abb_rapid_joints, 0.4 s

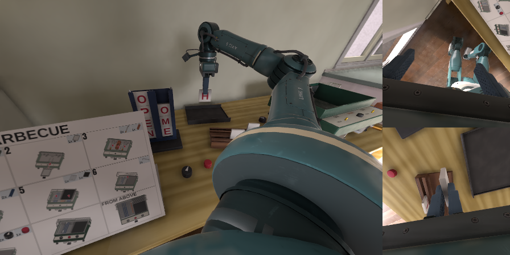R joints -33 106 50 78 -79 108 -43, 400 -539 987, -1 1 -100, 68 -73 -1, 9. L joints 154 59 -110 107 -48 115 -128, 309 288 1110, 0 1 -100, 0 -100 -1, 110. Torso joints 249. Base. Head -50 36. Camera 86 -67 1193, 52 -62 -59, -77 -64 0
T_ROB_R: MoveAbsJ [-33.4,106.2,49.9,77.9,-79.2,108.0,-42.5], vmax, fine, tool0;
T_ROB_R: g_MoveTo 8.5;
T_ROB_L: MoveAbsJ [154.3,59.3,-109.8,106.9,-48.1,115.2,-128.5], vmax, fine, tool0;
T_ROB_L: g_MoveTo 110.0;
Set_torso [249.3];
Set_base [0.0,0.0,0.0];
Set_head [-50.0,36.0];

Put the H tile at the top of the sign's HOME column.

T_ROB_R: MoveAbsJ [-32.9,123.1,45.3,69.0,-66.0,106.7,-43.0], vmax, fine, tool0;
T_ROB_R: g_MoveTo 0.5;
Set_base [-0.2,0.0,0.0];
Set_head [-49.9,35.9];
